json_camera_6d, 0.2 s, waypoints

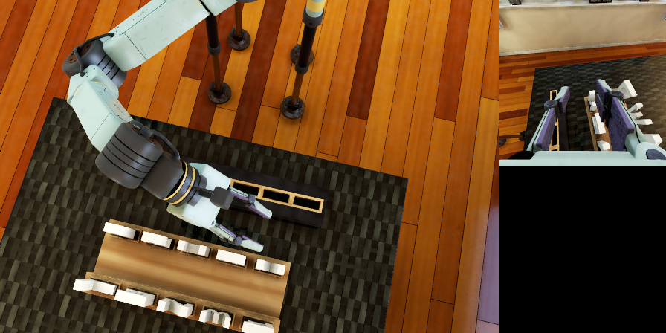R 7 100 756, 70 47 54, -40 88 -25, 45. Base. Camera 1745, 1 -24 -97
{"arm": {"position": [0.007, 0.100, 0.756], "rotation": [0.592, 0.045, -0.804, -0.401, 0.883, -0.246], "gripper": 0.045}, "base": [0.000, 0.000, 0.000]}

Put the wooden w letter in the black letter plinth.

{"arm": {"position": [-0.014, 0.151, 0.748], "rotation": [0.624, 0.032, -0.781, -0.351, 0.904, -0.244], "gripper": 0.036}, "base": [0.000, 0.000, 0.000]}
